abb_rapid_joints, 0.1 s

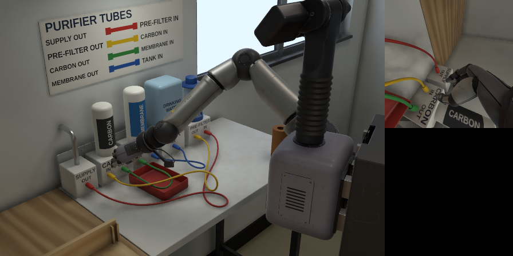R joints 128 17 35 101 -145 -27 55, 615 -32 111, 62 -35 -70, 49 87 1, 19, tips 12 17 104, 13 61 105, 5 36 60, -8 34 54. Torso joints 744. Base. Camera -151 869 767, 45 -79 -42, -87 -49 -1
MoveAbsJ [128.3,17.2,34.7,101.0,-144.6,-27.2,54.6], vmax, fine, tool0;
g_MoveTo 19.2;
Set_thumb [12.4,17.0,104.3];
Set_index [12.9,61.3,105.0];
Set_middle [5.1,36.5,60.5];
Set_ring [-8.3,33.5,53.9];
Set_torso [744.4];
Set_base [0.0,0.0,0.0];

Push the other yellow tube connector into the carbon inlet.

MoveAbsJ [136.6,16.6,33.4,107.5,-139.5,-27.3,54.6], vmax, fine, tool0;
Set_thumb [12.8,16.5,104.5];
Set_index [13.2,61.0,104.8];
Set_middle [5.1,37.0,61.6];
Set_ring [-8.3,33.5,55.9];
Set_base [0.0,-0.1,0.0];
